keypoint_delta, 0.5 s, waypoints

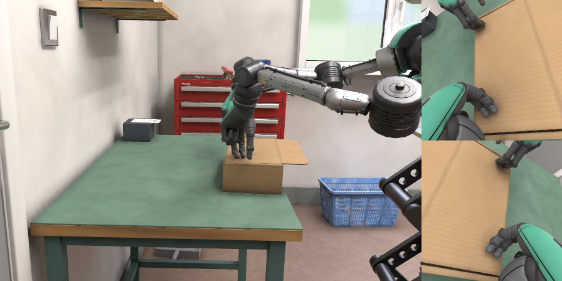R 103 269 1312, 9 97 22, -40 24 -88, 48, tips 15 15 124, 24 78 125, 6 78 125, -10 40 66, -21 39 59. L 94 270 1027, 8 97 -22, 31 -24 -92, 47, tips 15 -15 124, 24 -76 125, 6 -78 125, -10 -41 66, -22 -39 60. Base. Camera 1152, 0 22 97, 100 -2 0

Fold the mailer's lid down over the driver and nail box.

R506477496515494528474507463t500480500i499525499m500520500r500500500l500500500 L497504500503499494499502503t502500500i499490501m500500501r500501500l501500500 B500500500
